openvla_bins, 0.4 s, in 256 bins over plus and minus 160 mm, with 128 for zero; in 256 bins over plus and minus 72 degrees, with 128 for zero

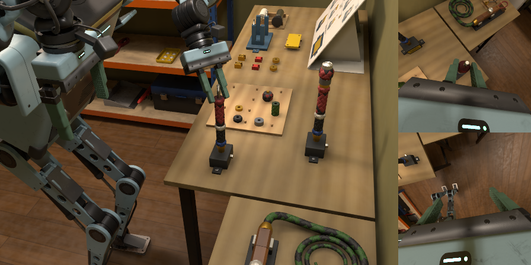R -192 -36 668, 7 78 62, -29 61 -74, 110. L 46 -89 964, 32 95 0, -91 30 -28, 28. Base. Camera 741, -7 -78 -62

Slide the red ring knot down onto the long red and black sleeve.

128 128 128 128 128 128 255 128 129 129 128 128 128 90 128 128 128
